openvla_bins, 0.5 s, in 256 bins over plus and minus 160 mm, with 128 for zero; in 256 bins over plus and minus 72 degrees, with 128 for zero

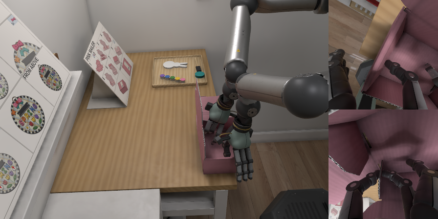R 183 77 1299, -26 64 72, -18 70 -69, 0, tips 0 -13 142, 23 59 146, 0 2 142, -23 21 147. L 235 183 1143, -13 83 54, -39 -55 74, 86, tips 0 12 144, 23 -90 138, 0 -92 138, -23 -89 139. Base. Camera 890, -6 -80 -60

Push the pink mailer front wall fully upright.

128 128 128 128 128 128 0 128 128 128 128 128 128 128 128 128 128 128 128 122 130 126 125 139 150 119 128 128 127 128 133 127 128 133 128 128 133 127 128 128 128
